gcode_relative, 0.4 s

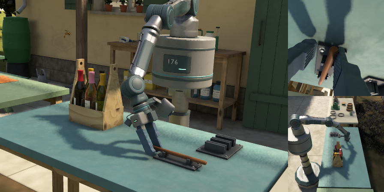R 745 71 27, 14 48 -87, -96 29 1, 36. Base. Camera 1917 372 514, -93 -29 -23, -30 95 4

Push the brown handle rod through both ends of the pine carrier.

G91 G1 X0.4 Y0.4 Z-0.3 A0.0 B0.2 C0.1 S0.2
